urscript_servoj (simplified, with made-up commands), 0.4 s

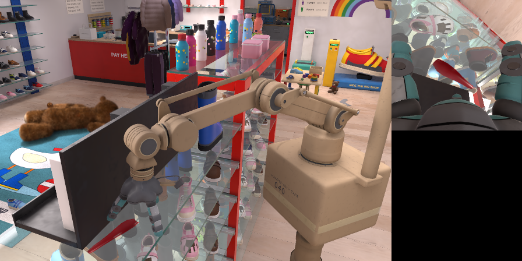R joints -12 68 96 -1 86 -35, 801 159 1314, 7 0 -100, 68 73 5, 133, tips 0 -80 120, 70 40 120, -70 40 120. Torso joints 433. Camera 933 868 1879, -35 -84 -41, -92 38 0
servoj([-0.2083, 1.1787, 1.6789, -0.0177, 1.4977, -0.6130])
rq_move(0)
set_thumb([0.000, -0.080, 0.120])
set_index([0.070, 0.040, 0.120])
set_middle([-0.070, 0.040, 0.120])
set_torso([0.433])

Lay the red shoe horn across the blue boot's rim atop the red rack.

servoj([-0.2019, 1.2809, 1.6885, 0.0031, 1.5748, -0.6185])
